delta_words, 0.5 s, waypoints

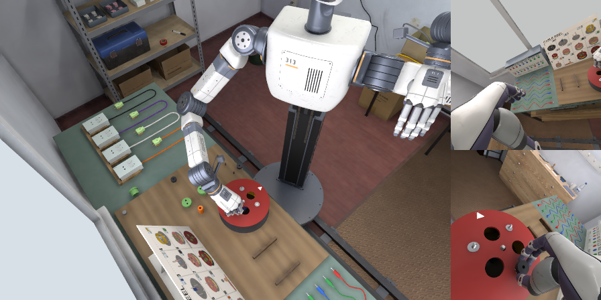R -46 1071 494, -1 100 0, 87 1 -50, 17, tips 14 30 124, 25 63 126, 6 62 125, -10 40 60, -21 40 55. L 422 609 523, 0 100 0, 46 0 89, 96, tips 15 12 123, 21 -106 124, 4 -106 125, -13 -107 122, -28 -104 102. Base. Camera 1177, -5 81 58, 100 7 0

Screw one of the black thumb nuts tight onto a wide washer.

R right 1 up 1 cw 59 open 1t500498500i500502500m500502500r500500499l500500499 L right 0 B500500500
